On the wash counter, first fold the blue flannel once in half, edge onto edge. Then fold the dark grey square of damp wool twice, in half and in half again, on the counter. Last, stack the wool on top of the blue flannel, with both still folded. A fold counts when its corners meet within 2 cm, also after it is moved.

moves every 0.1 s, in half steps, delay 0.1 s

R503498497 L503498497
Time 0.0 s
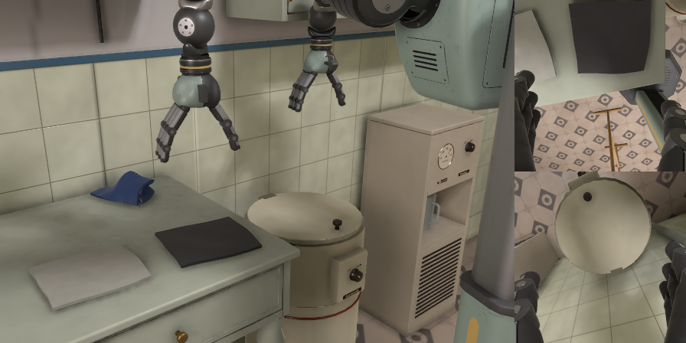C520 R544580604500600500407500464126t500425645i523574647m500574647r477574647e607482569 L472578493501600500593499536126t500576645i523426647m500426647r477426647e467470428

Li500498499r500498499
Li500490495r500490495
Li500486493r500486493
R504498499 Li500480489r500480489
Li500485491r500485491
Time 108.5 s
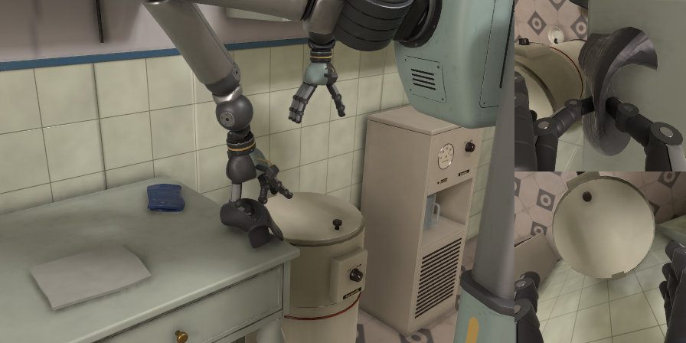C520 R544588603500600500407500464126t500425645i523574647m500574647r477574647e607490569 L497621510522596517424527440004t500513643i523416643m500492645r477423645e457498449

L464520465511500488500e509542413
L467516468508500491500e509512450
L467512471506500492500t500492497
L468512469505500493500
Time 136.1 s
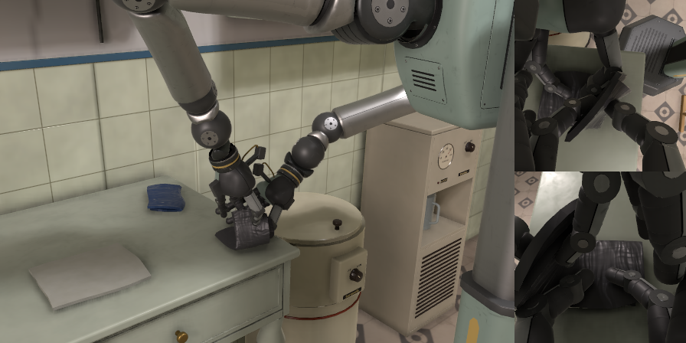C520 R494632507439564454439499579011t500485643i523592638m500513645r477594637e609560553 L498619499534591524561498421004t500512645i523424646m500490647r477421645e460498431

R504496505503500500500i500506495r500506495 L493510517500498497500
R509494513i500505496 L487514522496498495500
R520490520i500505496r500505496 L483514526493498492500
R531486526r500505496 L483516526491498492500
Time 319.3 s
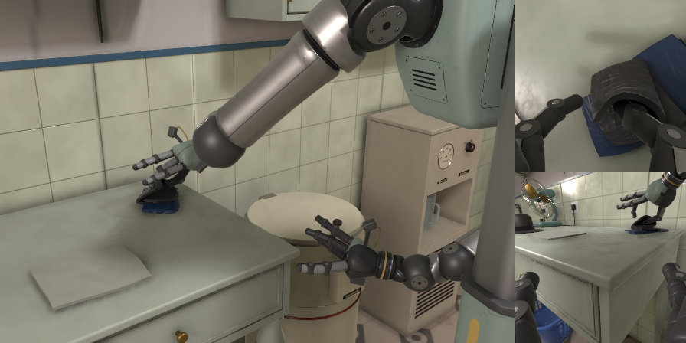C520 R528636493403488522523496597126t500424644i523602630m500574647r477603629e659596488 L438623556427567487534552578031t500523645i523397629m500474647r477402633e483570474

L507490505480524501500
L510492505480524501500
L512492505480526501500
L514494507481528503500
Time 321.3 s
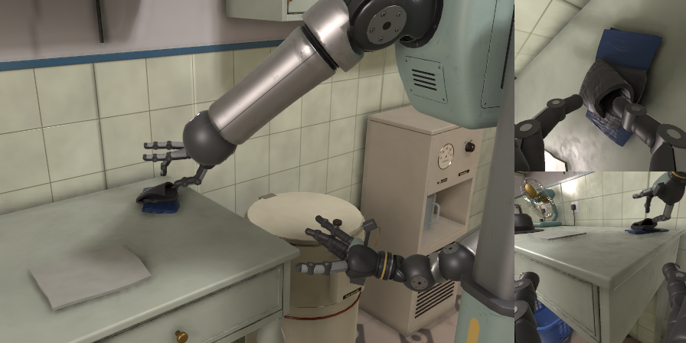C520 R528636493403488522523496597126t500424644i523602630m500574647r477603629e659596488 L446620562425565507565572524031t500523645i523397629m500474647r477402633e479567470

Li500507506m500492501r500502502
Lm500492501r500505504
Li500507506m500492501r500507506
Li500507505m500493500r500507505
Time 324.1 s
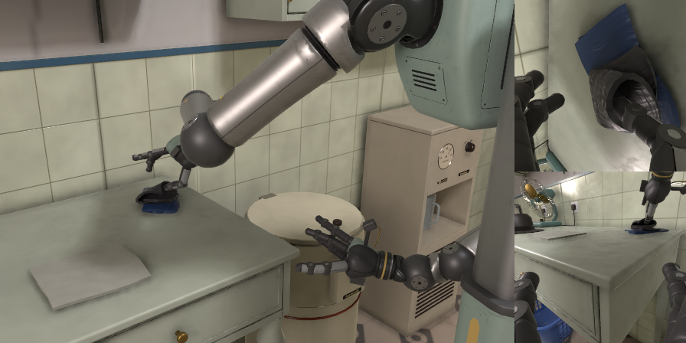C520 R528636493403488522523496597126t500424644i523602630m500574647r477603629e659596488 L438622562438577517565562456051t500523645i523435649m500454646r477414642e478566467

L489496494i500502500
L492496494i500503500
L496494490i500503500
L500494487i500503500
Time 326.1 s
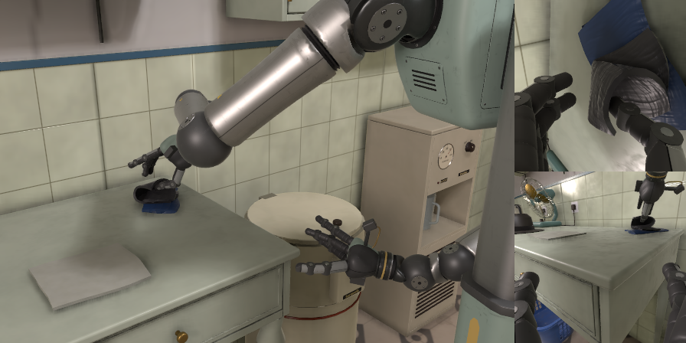C520 R528636493403488522523496597126t500424644i523602630m500574647r477603629e659596488 L435621559439577517565562456030t500516645i523465649m500468649r477432651e477566465

Li500508499m500506500r500505502
Li500508499m500506500r500502501
Li500507499m500506500r500499500
Li500505499m500506500
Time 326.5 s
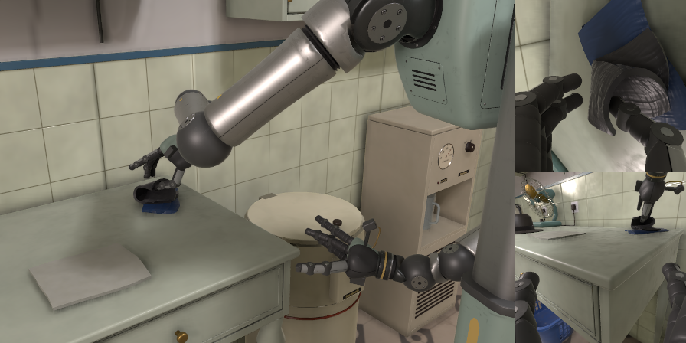C520 R528636493403488522523496597126t500424644i523602630m500574647r477603629e659596488 L435621559439577517565562456023t500516645i523474648m500475649r477435652e477566465

Li500503499m500506499
Lm500506499r500501500
Lm500506499r500502501
Lm500505499r500503501
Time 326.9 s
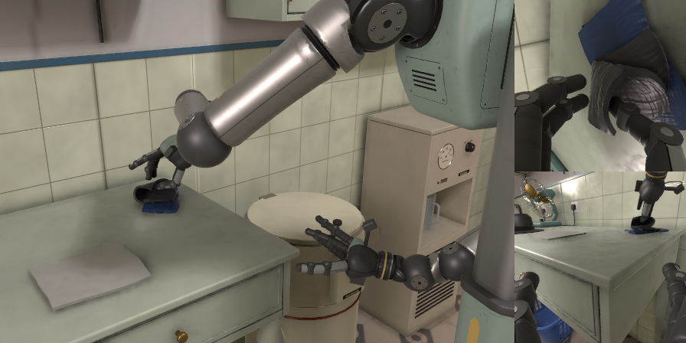C520 R528636493403488522523496597126t500424644i523602630m500574647r477603629e659596488 L435621559439577517565562456017t500516645i523477647m500482648r477435652e477566465

Lm500505499r500504501
Lm500505499r500502500
Lm500505499r500501500
Lm500505499r500503501
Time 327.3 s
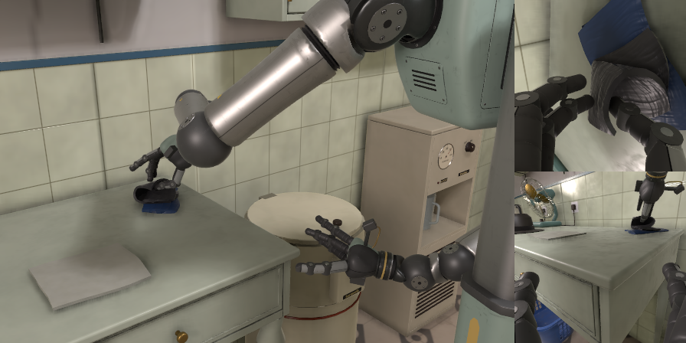C520 R528636493403488522523496597126t500424644i523602630m500574647r477603629e659596488 L435621559438577517565562456011t500516645i523477647m500487647r477439653e477566465

Lm500507497r500497499
Lm500507497
hold
Lr500497499
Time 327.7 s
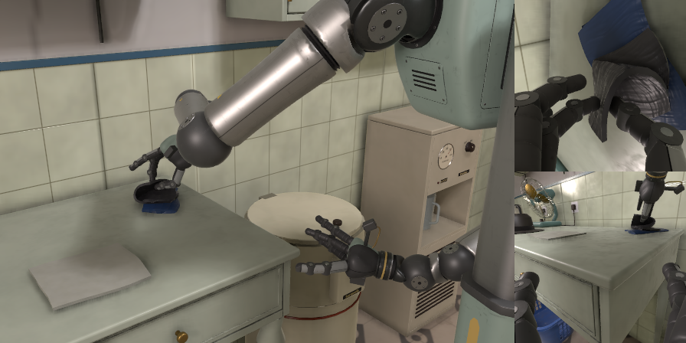C520 R528636493403488522523496597126t500424644i523602630m500574647r477603629e659596488 L435621559438577517565562456004t500516645i523477647m500494645r477437652e477566465

Lr500497499
Lr500497499
Lr500497499
Lr500497498
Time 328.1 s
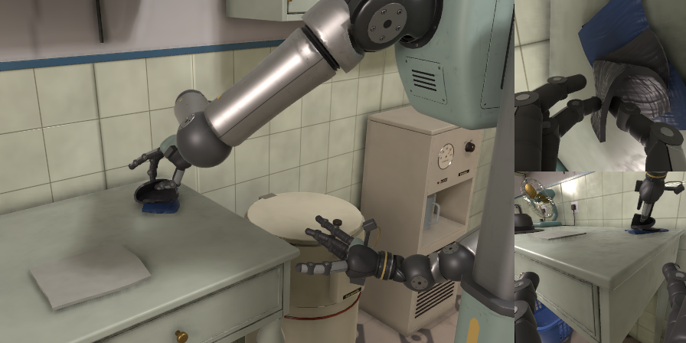C520 R528636493403488522523496597126t500424644i523602630m500574647r477603629e659596488 L435621559438577517565562456004t500516645i523477647m500494645r477434651e477566465

Lr500497498
Lr500497498
Lr500497498
Lr500497498
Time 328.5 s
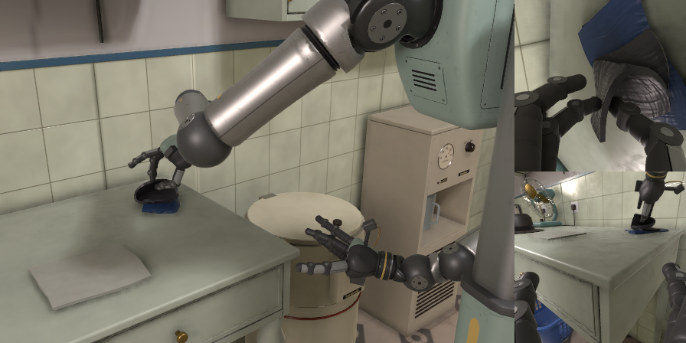C520 R528636493403488522523496597126t500424644i523602630m500574647r477603629e659596488 L435621559439577517565562456004t500516645i523477647m500494645r477431649e477566465

Lr500497498
Lr500497498
L508498501502494499500r500497498
L513500502503490497500
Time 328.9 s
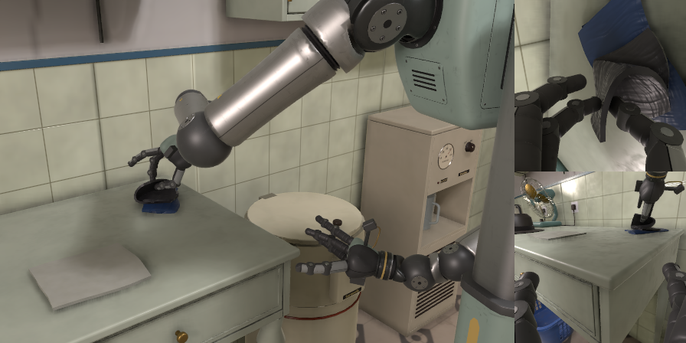C520 R528636493403488522523496597126t500424644i523602630m500574647r477603629e659596488 L435621559438577517566562457004t500516645i523477647m500494645r477428647e477566465

L517502504505488496500r500500499
L517500504506486498500
L514500504506486498500r500502500
L513502502506486498500r500503500
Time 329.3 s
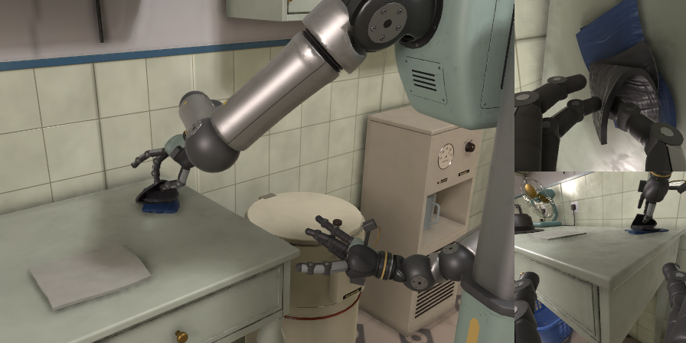C520 R528636493403488522523496597126t500424644i523602630m500574647r477603629e659596488 L438622560439578513572561467004t500516645i523477647m500494645r477428646e481570467

L515502503507486499500
L515500503507486499500r500503501
L511498501504490499500r500504501
hold
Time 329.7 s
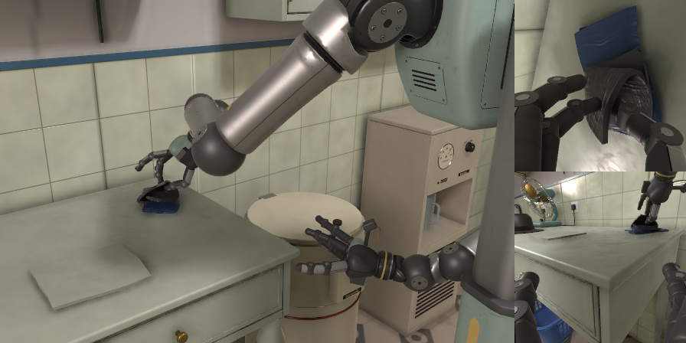C520 R528636493403488522523496597126t500424644i523602630m500574647r477603629e659596488 L440623561439579511575562476004t500516645i523477647m500494645r477431646e483571469

L503498500500500500500
L502496499r500502500
L502496499r500502500
Lr500502500
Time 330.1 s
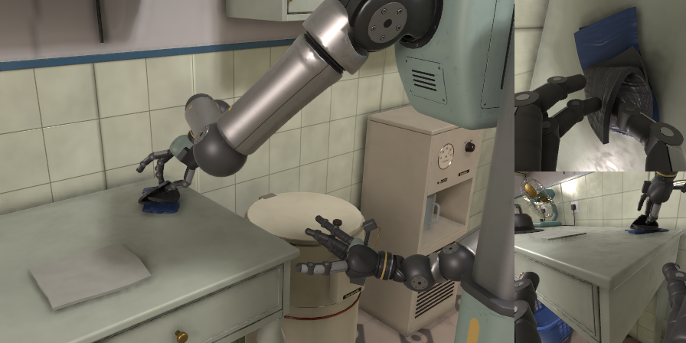C520 R528636493403488522523496597126t500424644i523602630m500574647r477603629e659596488 L440623561439579511575561477004t500516645i523477647m500494645r477435647e484572469

Lr500502500
Lr500502500
L503496500r500502500
Lr500502500
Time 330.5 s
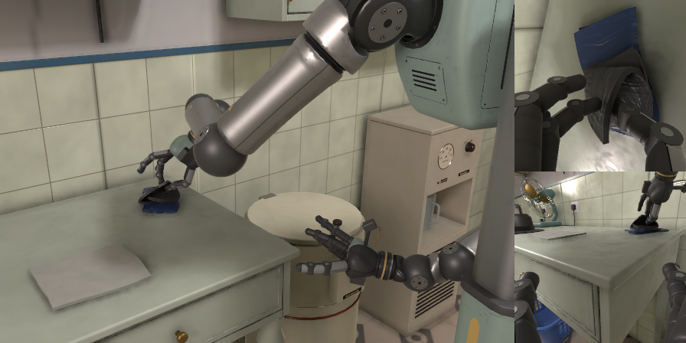C520 R528636493403488522523496597126t500424644i523602630m500574647r477603629e659596488 L440623561439579511575561477004t500516645i523477647m500494645r477438647e484572469

Lr500502500
Lr500502500
Lr500502500
L503498500499500493500r500502500
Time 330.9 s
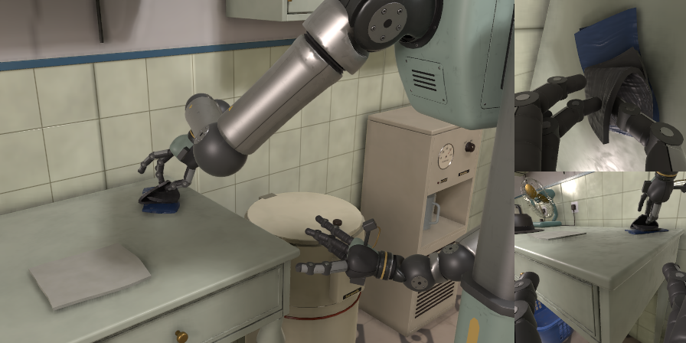C520 R528636493403488522523496597126t500424644i523602630m500574647r477603629e659596488 L440623561439579511575561477004t500517645i523477647m500494645r477440647e484572469

L501498502496500483500
L500500500493500474500r500502500
L500502500492502470500
L501502502494502468500e535504565
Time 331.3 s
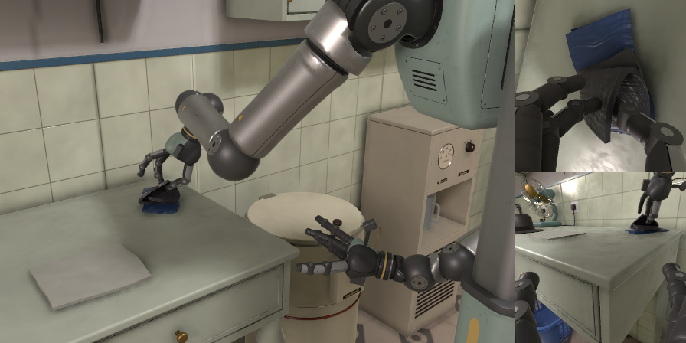C520 R528636493403488522523496597126t500424644i523602630m500574647r477603629e659596488 L440623561454588508585546474005t500517645i523477647m500494644r477442647e492577477

L501502502492500470500
L498502501492500470500
L498502501492500470500
L500502500492500470500
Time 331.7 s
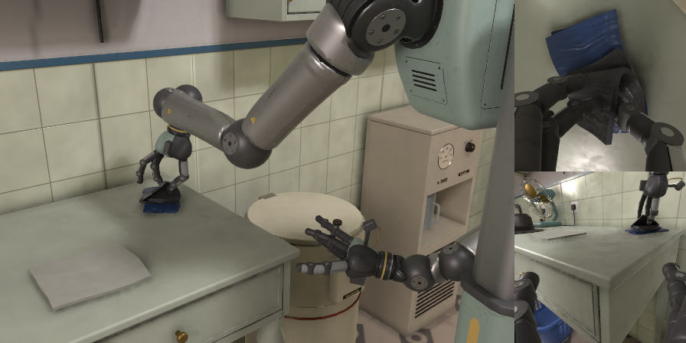C520 R528636493403488522523496597126t500424644i523602630m500574647r477603629e659596488 L440625561476597503593524472005t500518646i523477647m500495644r477442647e496573491

L500502500492500470500
L501502502494502478500
L502498499496500490500
L503498497
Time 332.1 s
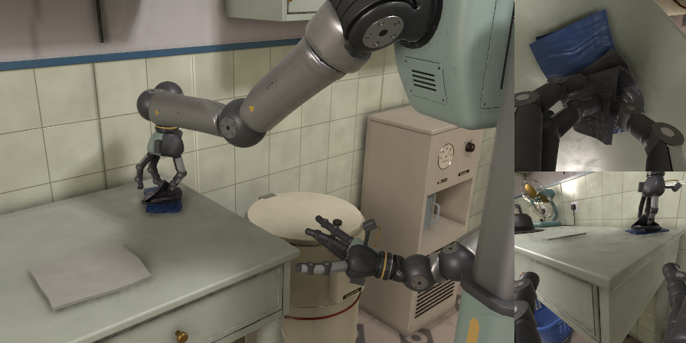C520 R528636493403488522523496597126t500424644i523602630m500574647r477603629e659596488 L440626562492600499595507471006t500518646i523477647m500494644r477442647e493566499

hold
hold
hold
Lt500503499
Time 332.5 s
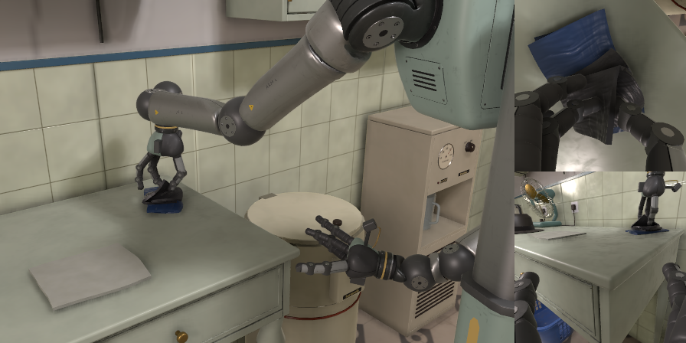C520 R528636493403488522523496597126t500424644i523602630m500574647r477603629e659596488 L440625562492600498595507471006t500518646i523477647m500494644r477442647e493566499

Lt500506499
hold
hold
Lt500502500
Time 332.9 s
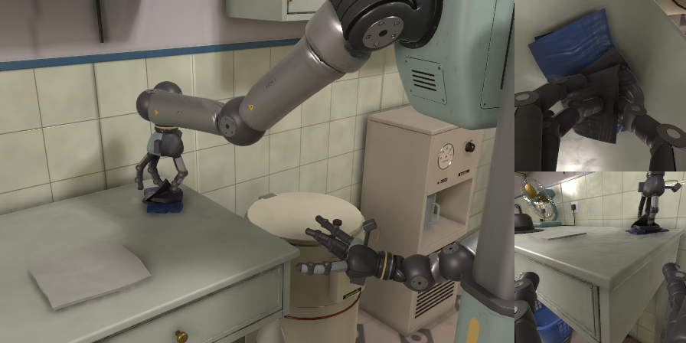C520 R528636493403488522523496597126t500424644i523602630m500574647r477603629e659596488 L440626562492600498595507471010t500524645i523477647m500496644r477442647e493566499

hold
hold
hold
hold
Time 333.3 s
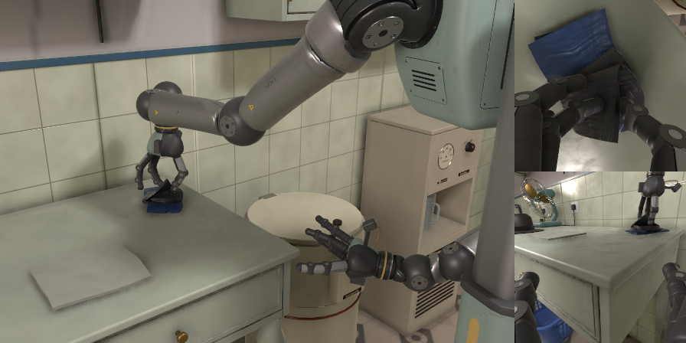C520 R528636493403488522523496597126t500424644i523602630m500574647r477603629e659596488 L440626562492600498595507471011t500525645i523477647m500496644r477442647e493566499

L500498497500504494500
L499498498498508489500
L499498498497510487500
L500500500495510488500
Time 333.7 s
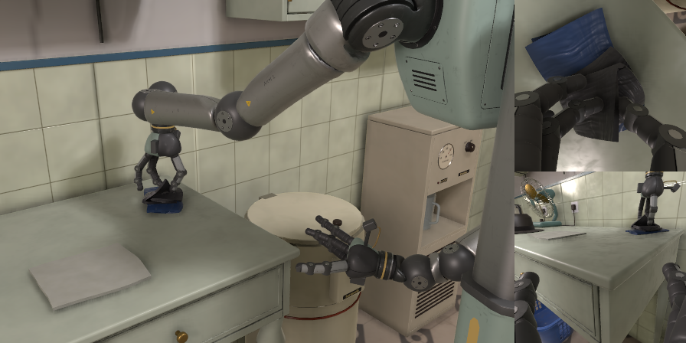C520 R528636493403488522523496597126t500424644i523602630m500574647r477603629e659596488 L439626562499600497594500466011t500525645i523477647m500496644r477442647e490562500

hold
hold
L503496497500500500500
L503496497
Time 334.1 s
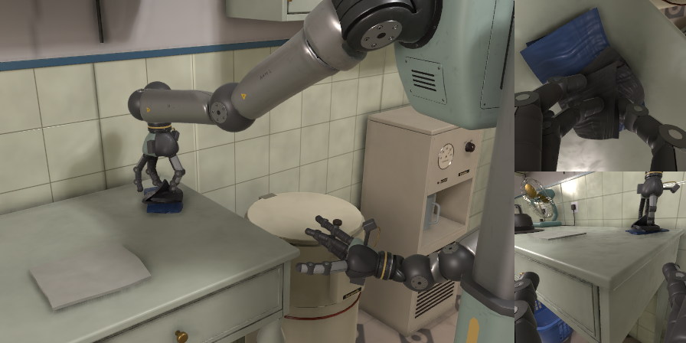C520 R528636493403488522523496597126t500424644i523602630m500574647r477603629e659596488 L439626562502600496593497464011t500525645i523477647m500496644r477442647e489560501

Lt500508500
Lt500509500
Lt500509500
Lt500509500
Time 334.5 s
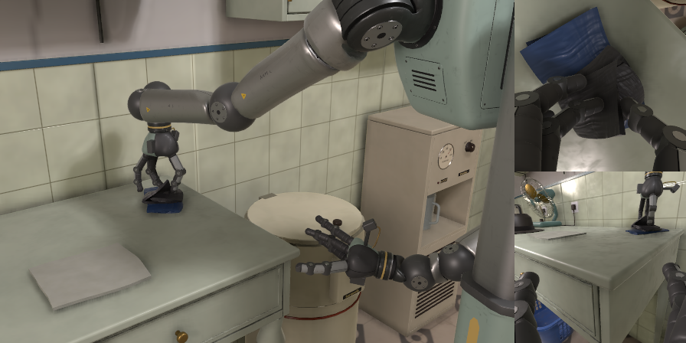C520 R528636493403488522523496597126t500424644i523602630m500574647r477603629e659596488 L439626562502600496593497464017t500531645i523477647m500496644r477442647e489560501

Lt500507500
hold
hold
hold
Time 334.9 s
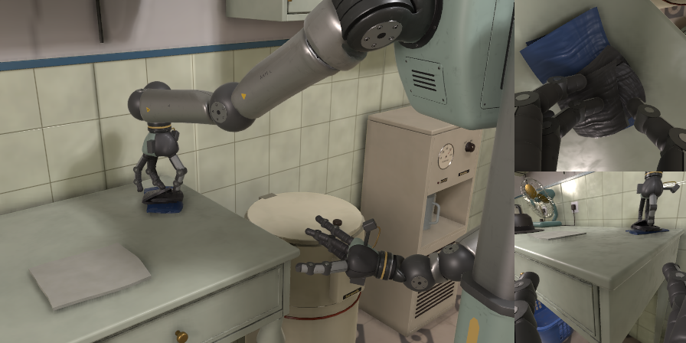C520 R528636493403488522523496597126t500424644i523602630m500574647r477603629e659596488 L439626562502600496593497464024t500538645i523477647m500496644r477442647e489560501

hold
hold
hold
Lt500509500
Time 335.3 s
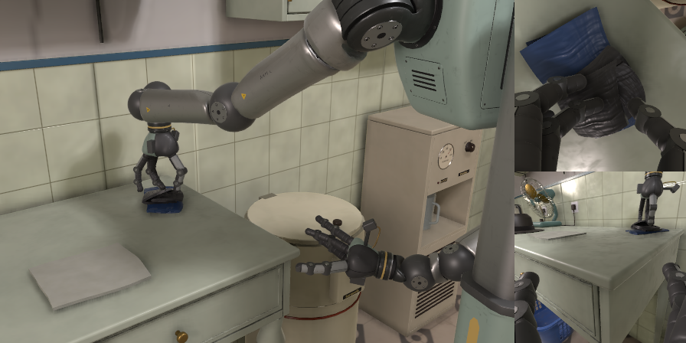C520 R528636493403488522523496597126t500424644i523602630m500574647r477603629e659596488 L439626562502600496593497464025t500539645i523477647m500496644r477442647e489560501

Lt500511500
Lt500502501
Lt500500502
Lt500499502
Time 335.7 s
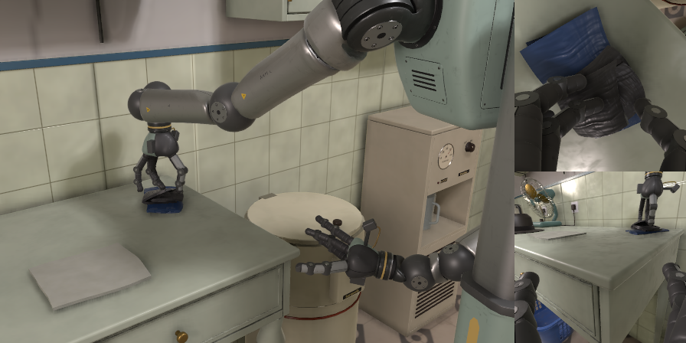C520 R528636493403488522523496597126t500424644i523602630m500574647r477603629e659596488 L439626562502600496593497464031t500545646i523477647m500496644r477442647e489560501

Lt500501501
Lt500503501
Lt500504501
hold
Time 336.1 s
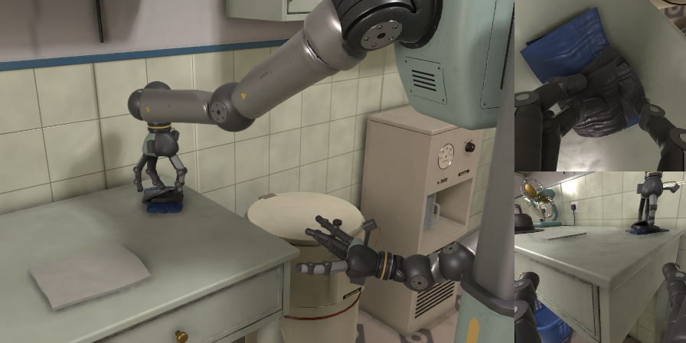C520 R528636493403488522523496597126t500424644i523602630m500574647r477603629e659596488 L439626562502600496593497464033t500547648i523477647m500496644r477442647e489560501

Lt500504501
Lt500504500
Lt500504500
Lt500504500
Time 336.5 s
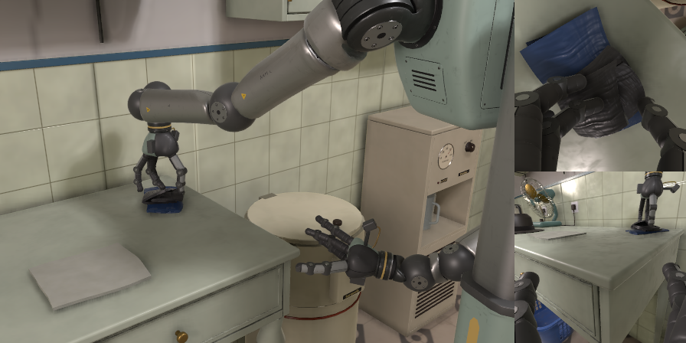C520 R528636493403488522523496597126t500424644i523602630m500574647r477603629e659596488 L439626562502600496593497464037t500551648i523477647m500496644r477442647e489560501

hold
Lt500503500
L505498496t500503500
Lt500503500
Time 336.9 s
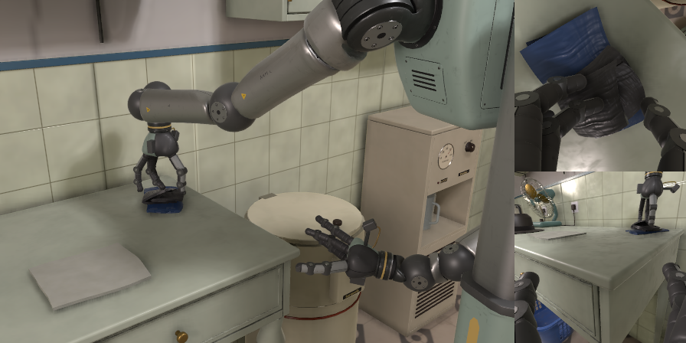C520 R528636493403488522523496597126t500424644i523602630m500574647r477603629e659596488 L439626562502600496593497464040t500554648i523477647m500496644r477442647e489560501

Lt500503500
Lt500503500
Lt500503500
Lt500503500
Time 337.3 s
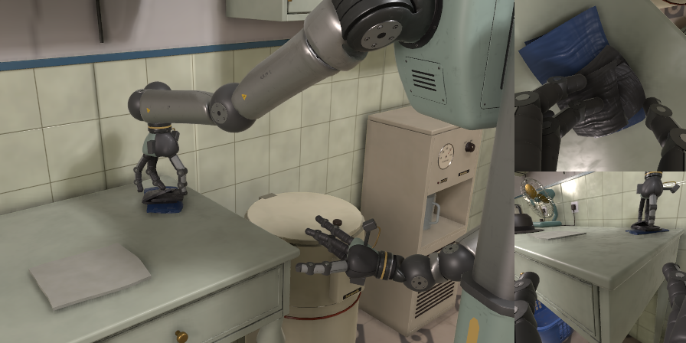C520 R528636493403488522523496597126t500424644i523602630m500574647r477603629e659596488 L439626562502600496593497464044t500558648i523477647m500496644r477442647e489560501

L503496500t500503500
L503496500501496502500t500503500
L503498500503494503500t500503500
L504498499501496504500t500503500
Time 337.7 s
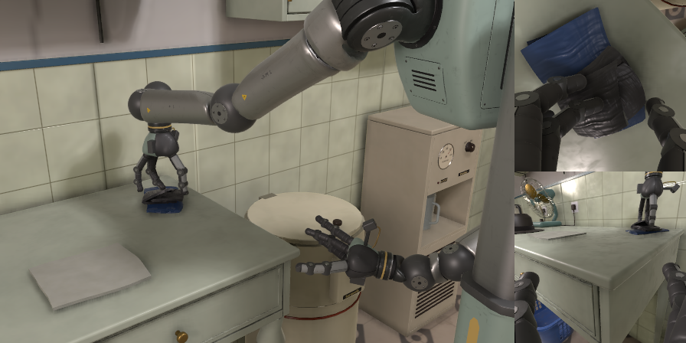C520 R528636493403488522523496597126t500424644i523602630m500574647r477603629e659596488 L439626562501600496594498466047t500561648i523477647m500496644r477442647e489560501

L503498497501496504500t500504500
L503498497501496504500t500504499
L504500499501496504500t500504499
L504498499501496504500t500504499
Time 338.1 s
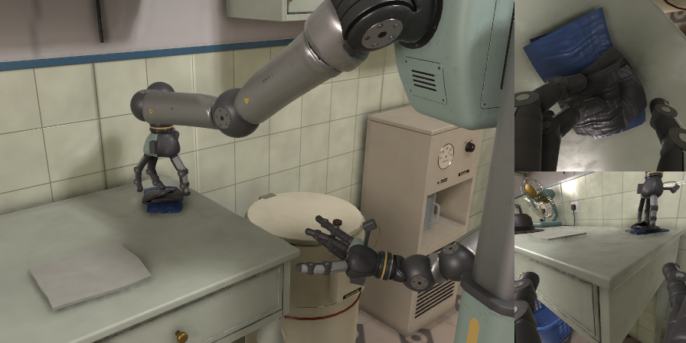C520 R528636493403488522523496597126t500424644i523602630m500574647r477603629e659596488 L439626562498600497595501469052t500565648i523477647m500496644r477442647e491563500

L504498499502494506500
L504498499502494509500t500503499
L504498499502496509500t500503499
L503498497502496509500
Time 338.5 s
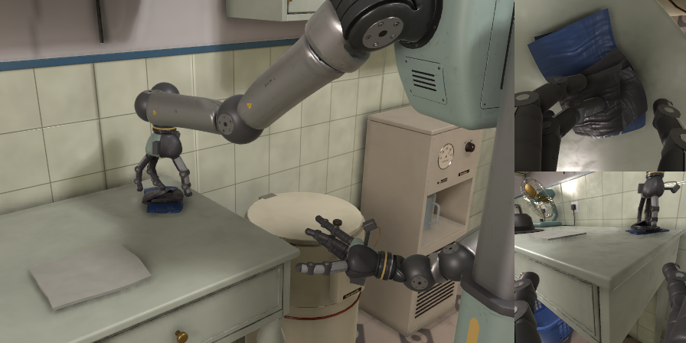C520 R528636493403488522523496597126t500424644i523602630m500574647r477603629e659596488 L439626562493600498596506473054t500568647i523477647m500496644r477442647e492565499

L503498497502496506500t500502500
L503498497501498504500t500502500
Lt500502500
Lt500503499
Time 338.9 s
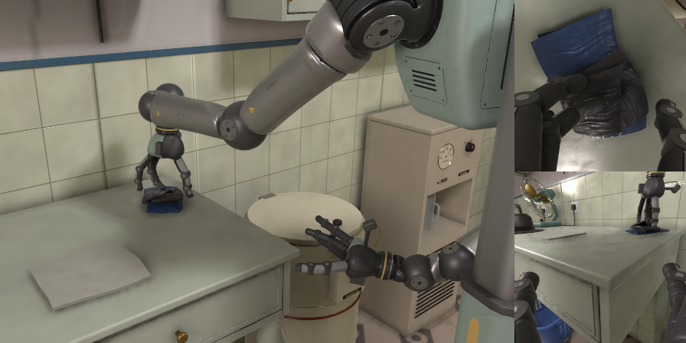C520 R528636493403488522523496597126t500424644i523602630m500574647r477603629e659596488 L439626562489599499596510474057t500571647i523477647m500496644r477442647e494568497

Lt500504499
Lt500504498
Lt500504498
Lt500504498
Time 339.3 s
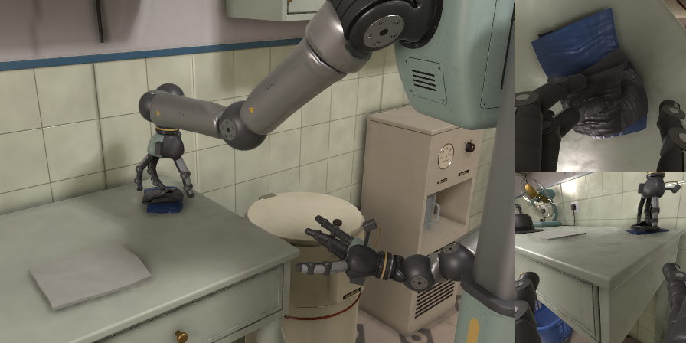C520 R528636493403488522523496597126t500424644i523602630m500574647r477603629e659596488 L439626562489599499596510475061t500575645i523477647m500496644r477442647e494568497

L503498500504500507500t500502499
L503500500505500515500t500501500
L503500497504502520500t500501500
L503498497504502517500
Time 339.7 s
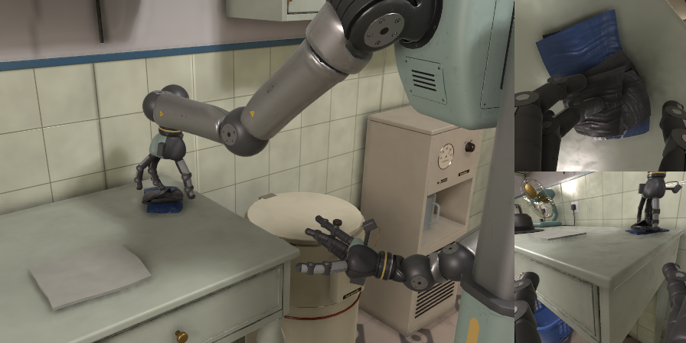C520 R528636493403488522523496597126t500424644i523602630m500574647r477603629e659596488 L439627562480598502595520474064t500578644i523477647m500496644r477442647e495572492

L506500498504502510500t500502499
hold
hold
hold
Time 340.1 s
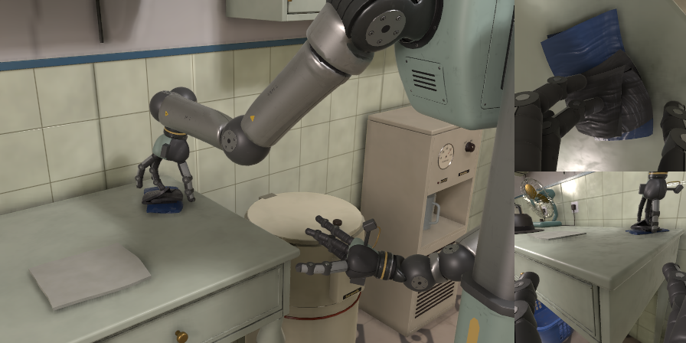C520 R528636493403488522523496597126t500424644i523602630m500574647r477603629e659596488 L439627562476597503593524474065t500579643i523477647m500496644r477442647e495574490

Lt500502498
Lt500501499
Lt500500499
Lt500497501
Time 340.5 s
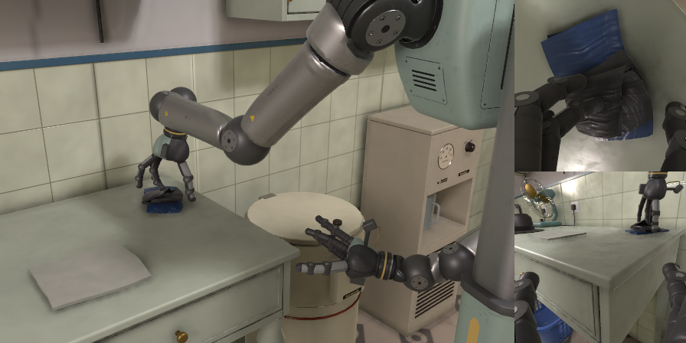C520 R528636493403488522523496597126t500424644i523602630m500574647r477603629e659596488 L439627562476597503593524474066t500580643i523477647m500496644r477442647e495574490

Lt500496501
Lt500495501
Lt500495501
Lt500494501
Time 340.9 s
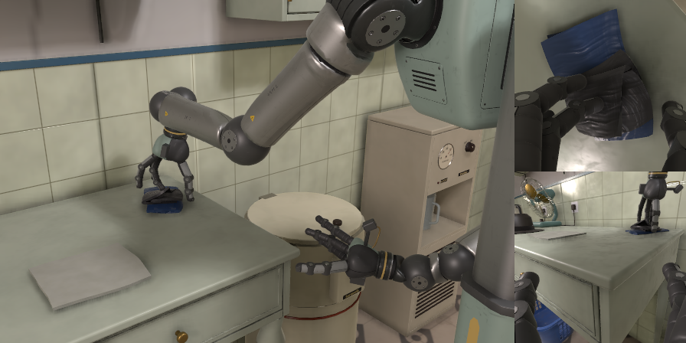C520 R528636493403488522523496597126t500424644i523602630m500574647r477603629e659596488 L439627562476597503593524474061t500575644i523477647m500496644r477442647e495574490

Lt500493501
Lt500493501
Lt500493501
Lt500493501
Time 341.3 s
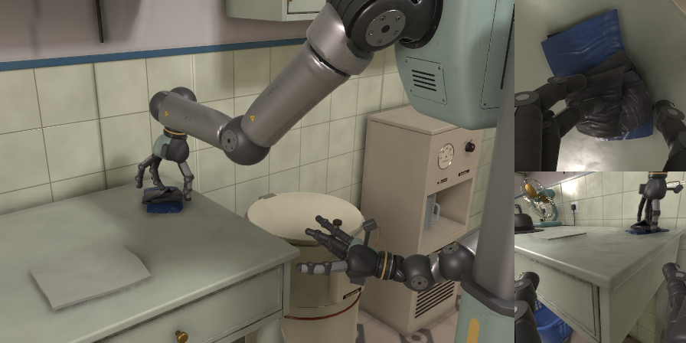C520 R528636493403488522523496597126t500424644i523602630m500574647r477603629e659596488 L439627562476597503593524474053t500567645i523477647m500496644r477442647e495574490

Lt500493501
Lt500493500
Lt500493500
Lt500494500
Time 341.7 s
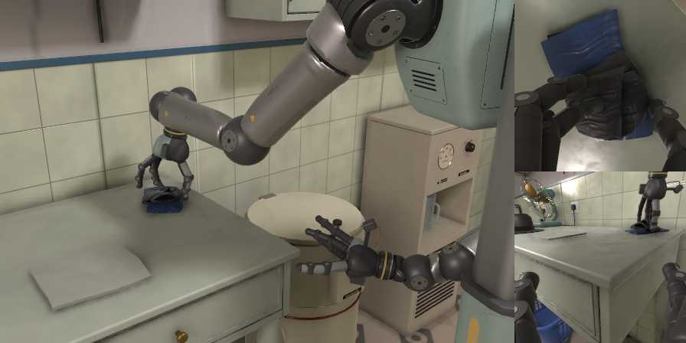C520 R528636493403488522523496597126t500424644i523602630m500574647r477603629e659596488 L439627562476597503593524474046t500560646i523477647m500496644r477442647e495574490

Lt500493499
Lt500493499
hold
hold
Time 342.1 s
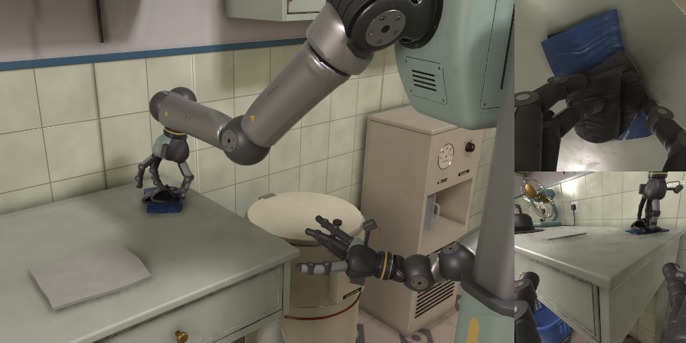C520 R528636493403488522523496597126t500424644i523602630m500574647r477603629e659596488 L439627562476597503593524474038t500552645i523477647m500496644r477442647e495574490

Lt500499500
hold
Lt500506500
Lt500505500
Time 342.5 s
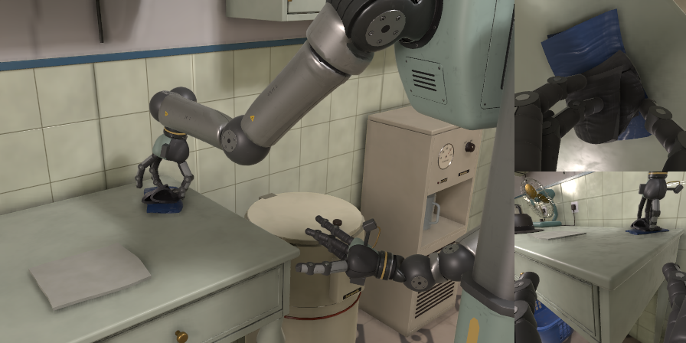C520 R528636493403488522523496597126t500424644i523602630m500574647r477603629e659596488 L439627562476597503593524474038t500552645i523477647m500496644r477442647e495574490

Lt500505500
Lt500504500
Lt500504500
hold
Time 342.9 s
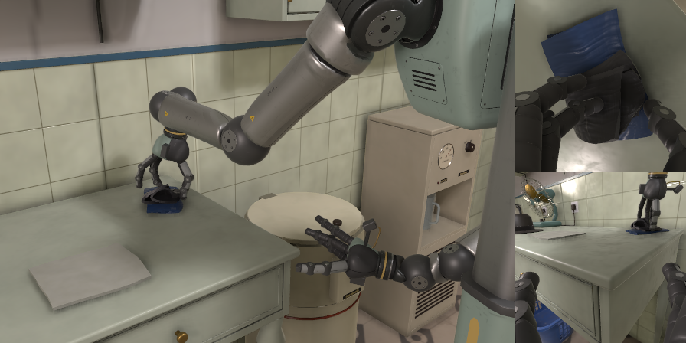C520 R528636493403488522523496597126t500424644i523602630m500574647r477603629e659596488 L439627562476597503593524474044t500557645i523477647m500496644r477442647e495574490

Lt500503500
Lt500503500
Lt500503500
Lt500503500
